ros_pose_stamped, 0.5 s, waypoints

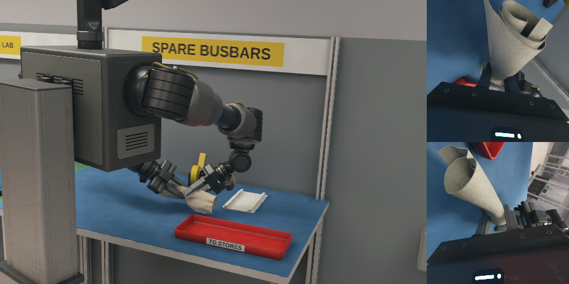R 468 15 949, -60 55 -59, -71 -2 70, 27. L 473 51 949, 60 -55 -58, 71 3 70, 26. Base. Camera -697 -1003 1514, 76 60 -23, 63 -78 4
right_pose: {position: {x: 0.4678, y: 0.0151, z: 0.9487}, orientation: {x: 0.555, y: -0.696, z: -0.449, w: 0.071}}
right_gripper: {position: 0.0270}
left_pose: {position: {x: 0.4731, y: 0.0507, z: 0.9488}, orientation: {x: 0.694, y: 0.556, z: 0.069, w: 0.451}}
left_gripper: {position: 0.0257}
base: {forward: 0.0000, left: 0.0000, turn_left: 0.000}

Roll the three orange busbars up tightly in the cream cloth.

right_pose: {position: {x: 0.4681, y: 0.0152, z: 0.9493}, orientation: {x: 0.555, y: -0.694, z: -0.452, w: 0.069}}
right_gripper: {position: 0.0341}
left_pose: {position: {x: 0.4726, y: 0.0505, z: 0.9492}, orientation: {x: 0.695, y: 0.556, z: 0.069, w: 0.451}}
left_gripper: {position: 0.0191}
